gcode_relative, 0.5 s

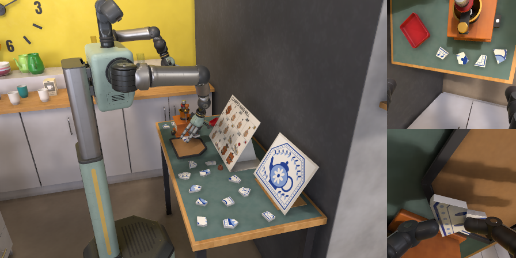R 498 72 49, -20 26 -95, -84 -54 3, 26, tips 0 -23 129, 23 104 128, 0 21 131, -23 103 128. L 493 357 325, 28 -21 -94, -93 16 -32, 126, tips 0 76 145, 23 -103 129, 0 -74 147, -23 -103 129. Base. Camera -146 -1482 903, 34 83 -44, 92 -39 -3

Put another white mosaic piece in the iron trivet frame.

T1 G91 G1 X0.2 Y0.3 Z-6.5 A0.0 B0.2 C0.0 S11.3
